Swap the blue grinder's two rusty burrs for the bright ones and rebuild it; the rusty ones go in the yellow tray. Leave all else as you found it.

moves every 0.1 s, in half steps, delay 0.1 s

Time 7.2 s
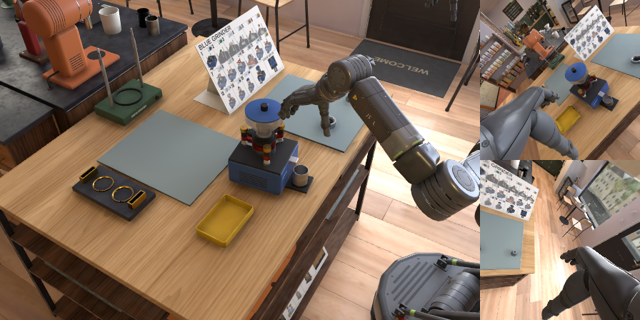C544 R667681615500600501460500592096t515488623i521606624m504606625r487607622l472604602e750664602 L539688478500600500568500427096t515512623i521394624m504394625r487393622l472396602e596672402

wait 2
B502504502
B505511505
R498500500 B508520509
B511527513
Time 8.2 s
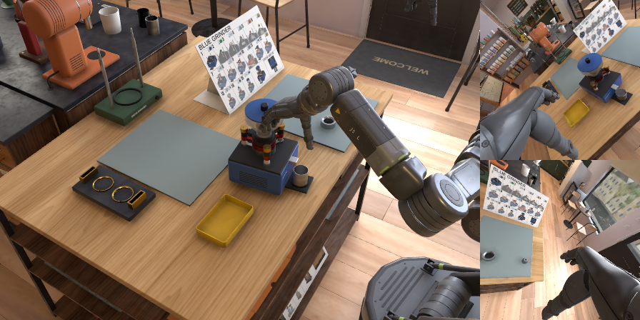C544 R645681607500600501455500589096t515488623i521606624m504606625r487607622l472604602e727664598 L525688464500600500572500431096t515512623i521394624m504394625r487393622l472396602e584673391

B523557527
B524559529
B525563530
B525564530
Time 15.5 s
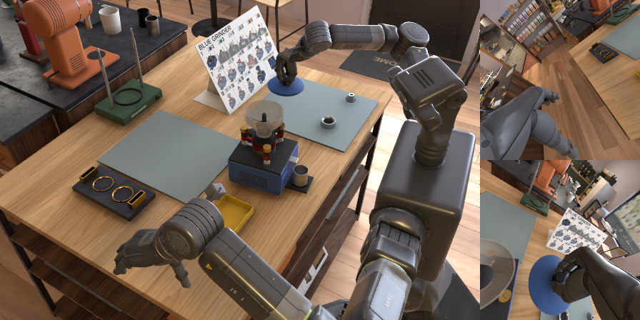C544 R536717570500600500442500581014t516533623i520563625m503562625r488555622l472557609e627684566 L456688371500600500589500454096t515512623i521394624m504394625r487393622l472396602e535672319

R551560581500518500500
R551560581500520500500
R549562579500520500500
R549562579502518500500
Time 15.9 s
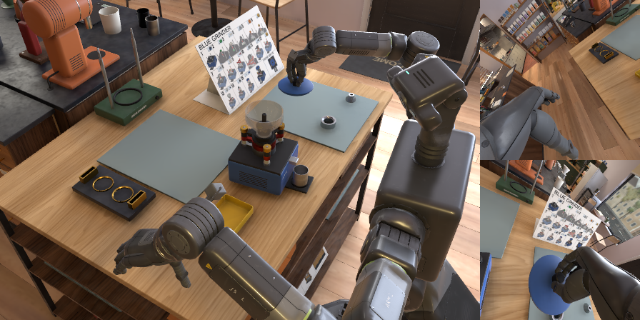C544 R548730589500600499454500589014t516533623i520563625m503562625r488555622l472557609e639693566 L457688371500600500589500454096t515512623i521394624m504394625r487393622l472396602e535672319

R549562579502518500500
R549560579500520500500
R549562579500520500500
R549562579500518500500
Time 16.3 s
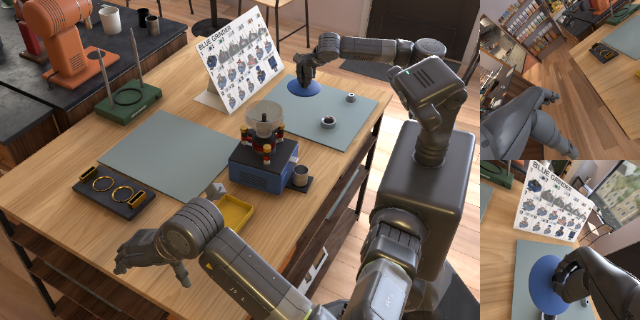C544 R558743604500600499466500594014t516533623i520563625m503562625r488555622l472557609e644698565 L457688371500600500589500454096t515512623i521394624m504394625r487393622l472396602e535672319

R551562581502518500500
R549560579502518500500t501524491i500482494e504504502
R549562579502520500500e496502504
R547562579500520500500e490502503
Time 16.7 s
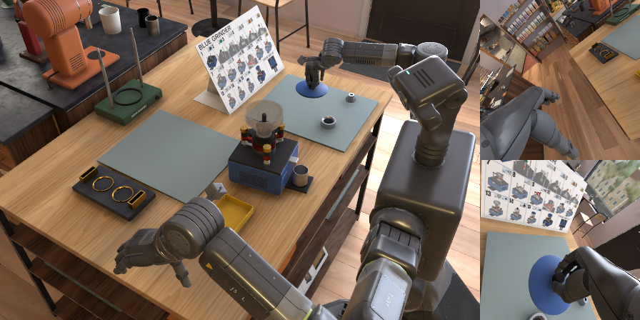C544 R568756620500600500478500598014t515533624i521563626m503562625r488555622l472557609e645699564 L457688371500600500589500454096t515512623i521394624m504394625r487393622l472396602e535672319

R547560577500518500500e482504505
R547560577502518500500
R545562571502518500500
R532562552502516500500
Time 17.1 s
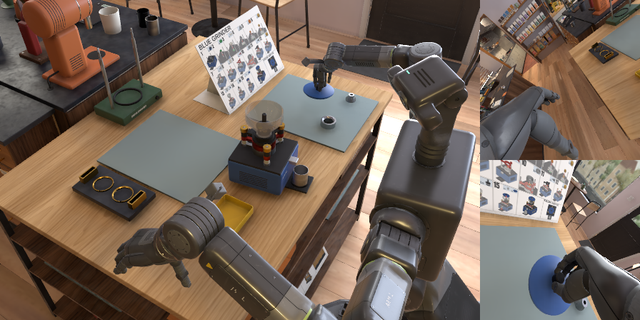C544 R576767634500600500489500599014t515532624i521562626m503562625r488555622l472557609e642700565 L457688372500600500589500454096t515512623i521394624m504394625r487393622l472396602e535672319

R520562531500514500500
R507548512
R500532502
R498516500502502500500
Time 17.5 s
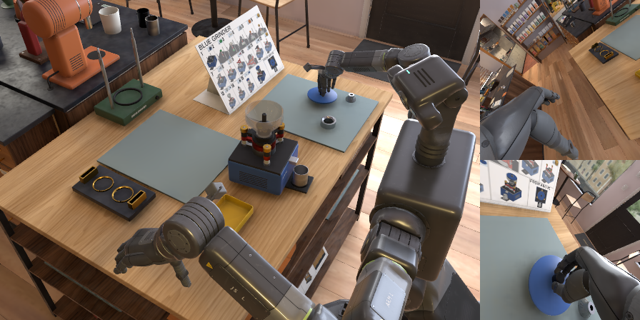C544 R581779641500600499498501600014t515532624i521562626m503562625r488555622l472557609e636702567 L457688372500600500589500454096t515512623i521394624m504394625r487393622l472396602e535672319

R500510498
R498506500
hold
hold
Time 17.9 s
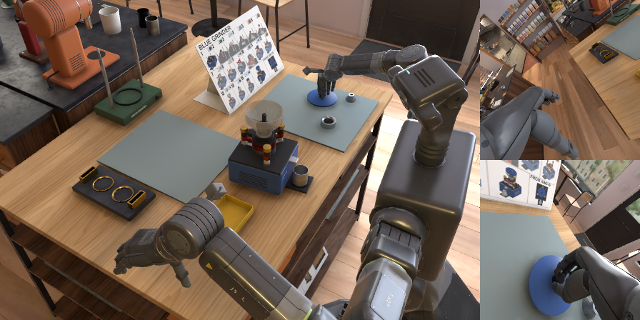C544 R581781642500600500499500600014t514532624i521561625m503561625r488555622l472557609e635703567 L457688371500600500589500454096t515512623i521394624m504394625r487393622l472396602e535672319

hold
R500502498498498500500t502520493i499488496m501494498
Rt501507498i500496499m500498499
Rt500499500i500501500m500501500r500501500l500501500
R498502500500500500500t500499500i500501500m500501500r500502500l500502500
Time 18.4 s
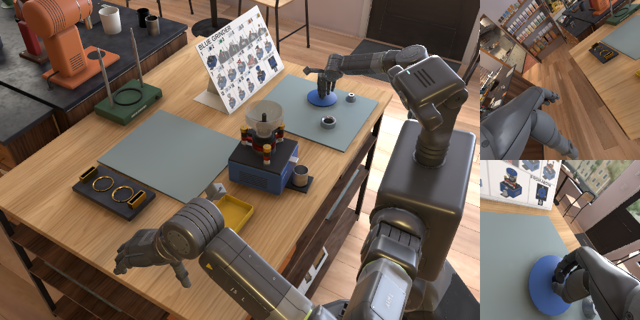C544 R581781642500600500498500600016t515531624i521562626m503562625r488556622l472558609e635703567 L457688371500600500589500454096t515512623i521394624m504394625r487393622l472396602e535672319

R498494498t500498500i500502500m500502500r500503500l500503500
R498484498t500498500i500502500m500502500r500503500l500503500
R500472500t500495500i500505500m500506500r500507500l500507500
R498462498t500490500i500510500m500510500r500514500l500516500
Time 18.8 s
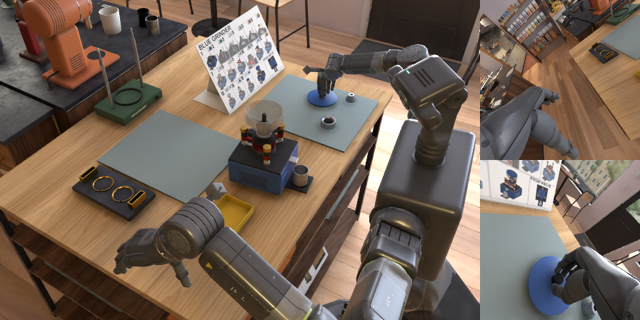C544 R581779642500600500498500600023t514527624i521565626m503565625r488560622l472562609e636702567 L457688372500600500589500454096t515512623i521394624m504394625r487393622l472396602e535672319

R491446483500494500500t500486500i500514500m500515500r500518500l500516501
R478432463500486500500t501484500i500516500m501517500r500520500l499520500
R462430442500482500500t501483500i500517500m501517500r500516500l501515499
R451438423500480500500t500483500i500517500m500517500r500519500l502514497
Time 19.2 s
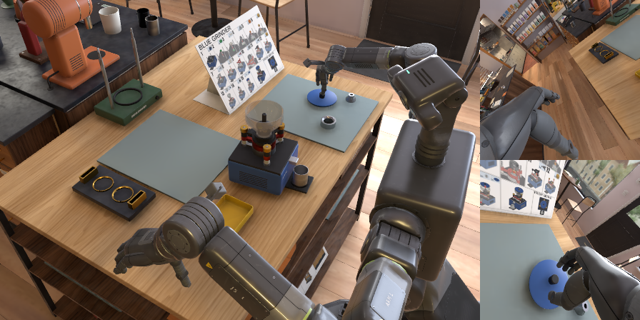C544 R578769637500600500493500600056t515512624i521582626m504583625r488581622l471584610e640701566 L457688372500600500589500454096t515512623i521394624m504394625r487393622l472396602e535672319

R444442414500478500500t500483500i500517500m500517500r500517499l501512496
R442444412498478500500t500484499i499512499m500515500r500515499l500512495
R444444412498480498500i500509498r500509500l499510495
R442444412498480498500i500504499r500507500e496486500 Le502500500
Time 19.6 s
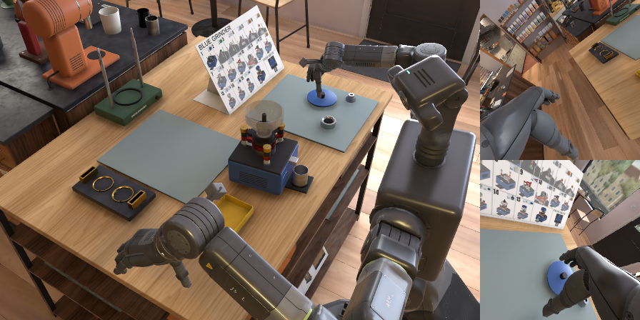C544 R567757620500600501479499598096t515490624i521602625m504604626r487602621l472600605e645700564 L457688371500600500589500454096t515512623i521394624m504394625r487393622l472396602e535672319

R442444410498478500500e490484503
R442444412498478500500e486484503
R444444412498478500500e478484503
R444442412500480500500e472480506
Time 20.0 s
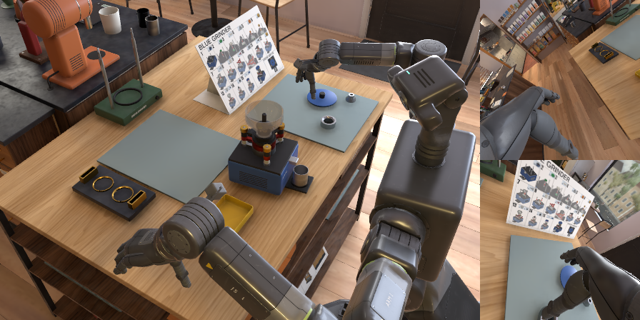C544 R555745601500600500463500593096t515488623i521606624m504606625r487607622l472604602e643696565 L457688371500600500589500454096t515512623i521394624m504394625r487393622l472396602e535672319

R442444412500480500500
R442444412498480500500
R442444412498478498500
R444442412500478498500
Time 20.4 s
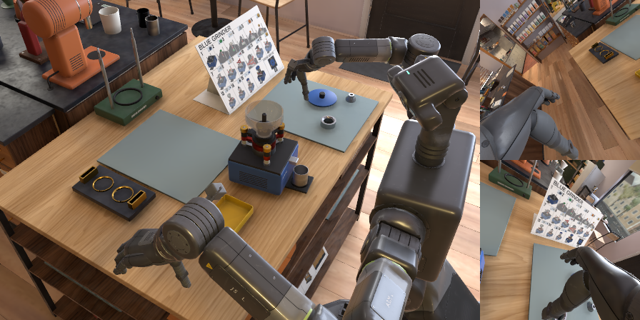C544 R545735585500600500452500588096t515488623i521606624m504606625r487607622l472604602e638693566 L457688371500600500589500454096t515512623i521394624m504394625r487393622l472396602e535672319

R444444412500478500500e448462501
R444444412498478500500
R444444412498478500500
R444450412498480500500
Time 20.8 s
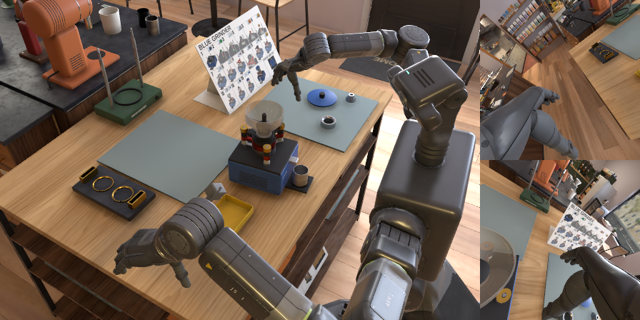C544 R534724567500600500439500580096t515488623i521606624m504606625r487607622l472604602e627686566 L456688371500600500589500454096t515512623i521394624m504394625r487393622l472396602e535672319

R442456408500480500500e431458489
R440464408500480500500e429458485
R444474412500480500500e433464482
R451482421498482500500
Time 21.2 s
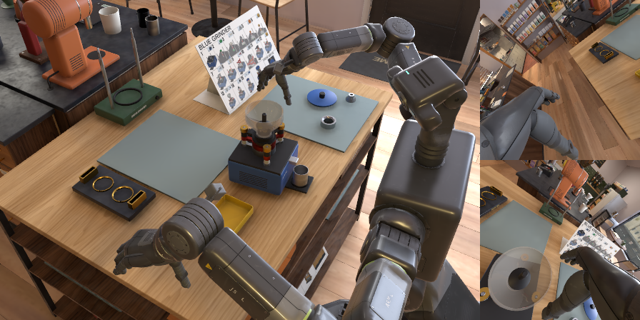C544 R521715547500600500428500569096t515488623i521606624m504606625r487607622l472604602e610677564 L456688371500600500589500454096t515512623i521394624m504394625r487393622l472396602e535672319

R460490439498486500500
R473494458498490502500
R487498479
hold
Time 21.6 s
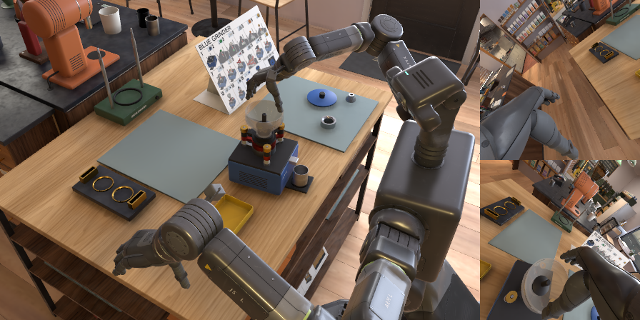C544 R515714537500600500423500564096t515488623i521606624m504606625r487607622l472604602e603674561 L456688371500600500589500454096t515512623i521394624m504394625r487393622l472396602e535672319

R502500502500500500500
hold
hold
Ri500501499
Rt500494498i500508497m500504498r500501499
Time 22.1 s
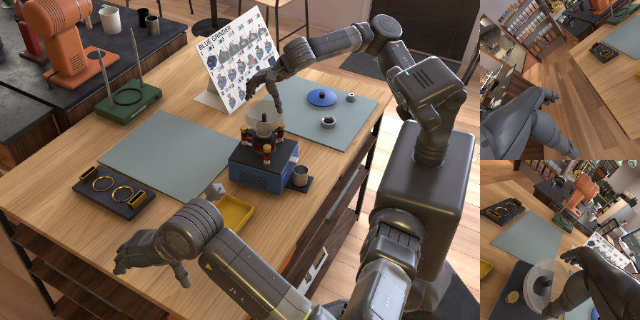C544 R515714537500600500423500564096t515488623i521605624m504606625r487607622l472604602e603674561 L456688371500600500589500454096t515512623i521394624m504394625r487393622l472396602e535672319

Rt499486493i500517490m500512493r500508496l500504497
Rt499481488i500520487m500517489r500512493l499510493
Rt498484488i500518487m500516488r500519487l498517486
Rt499490490i500512488m500513489r500513490l499513488
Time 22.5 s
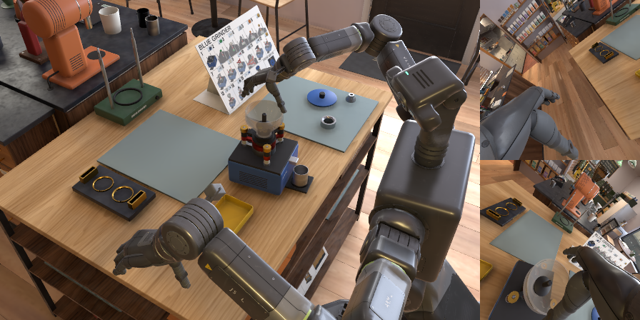C544 R515714537500600500423500564096t514471614i521622616m504620617r487617616l471612597e603674561 L456688371500600500589500454096t515512623i521394624m504394625r487393622l472396602e535672319

Rt501495495i500505494r500508493
Rt502498497m500504497r500505495l499505495
Rl499504495
R500506502t500501500r500499501l500502498
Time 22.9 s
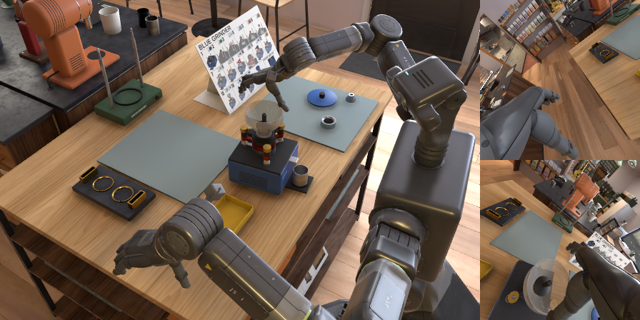C544 R515714537500600500423500564096t515464606i521629607m504630608r487629606l470622587e603674561 L456688371500600500589500454096t515512623i521394624m504394625r487393622l472396602e535672319

R500520502t500507505i500496502m500498501
R502536502t500501501i500499500m500499500
R502542502t500506504i500496502m500497501
R502540502t500512508i500493504m500496502
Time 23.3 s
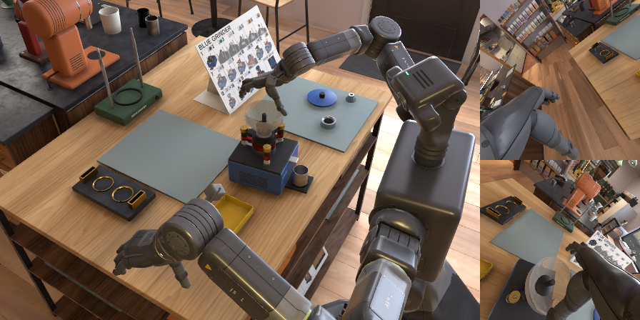C544 R515720537500600500423500564096t515468609i521627608m504629609r487628607l470623586e602677562 L456688371500600500589500454096t515512623i521394624m504394625r487393622l472396602e535672319

R502530502t500518511i499490506m500494503
R502518502t500495497i500504499m500501501
Rt500488492i500506497m500502500
Rt500487492
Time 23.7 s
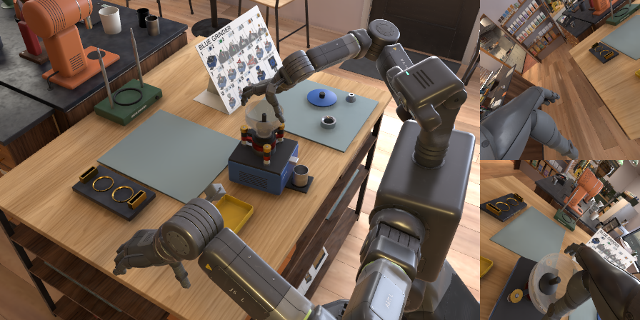C544 R515724537500600500423500564096t515473613i521624611m504626611r487628607l470623586e602679563 L456688371500600500589500454096t515512623i521394624m504394625r487393622l472396602e535672319

Rt500495497
Rt500499500
Rt500502501i500500501m500499502r500498502l501498502
Rt500507505i500494505m500493506r500492506l502493507
R500498502500498500500t500511508i500489509m500488509r500488509l502490510
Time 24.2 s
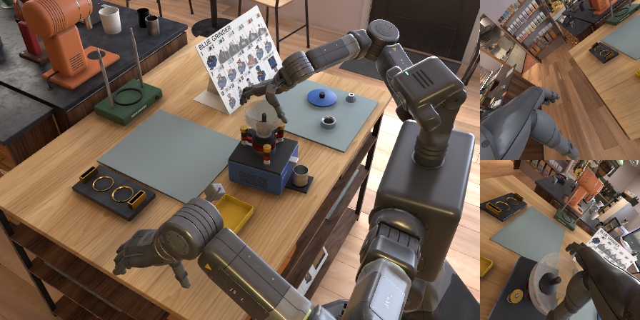C544 R515725537500600500423500564096t515466609i521627609m504627611r487627608l470622587e602679563 L456688371500600500589500454096t515512623i521394624m504394625r487393622l472396602e535672319

Rt500511508i500488509m500487509r500488509l501491508e500494498
R502500502500500500500t500508505i500488508m500488508r500488508l500490508
Rt500499501i500488507m500488506r500487505l500490507
R500500502t500491494i500490505m500488504r500487503l500490507
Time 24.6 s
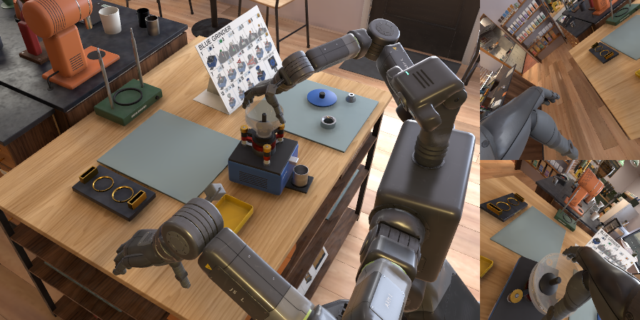C544 R515724537500600500422500563096t515476617i521614620m504613622r487613619l472610598e602678562 L456688371500600500589500454096t515512623i521394624m504394625r487393622l472396602e535672319

Rt500505501i500493502m500498499r500498501l500497502
Rt501523507i500486503m500494499
Rt502537511i499479503m500490500r500503500l500502499
Rt502533510i499479504m500488501r500498501
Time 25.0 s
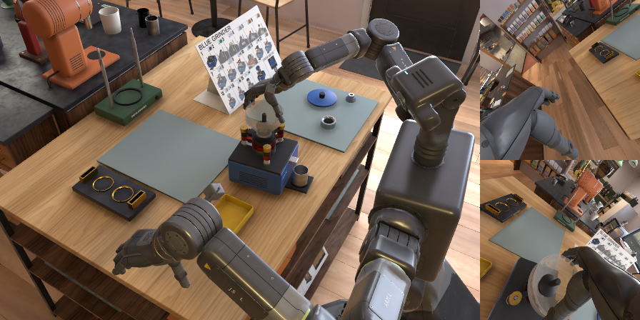C544 R514724537500600500423500563096t515475615i521609622m504608623r487606622l472603603e602678562 L456688371500600500589500454096t515512623i521394624m504394625r487393622l472396602e535672319

Rm500487502r500495501
Ri499479505m500486502
Ri499477505m500485502
R502502500t501528506r501498501
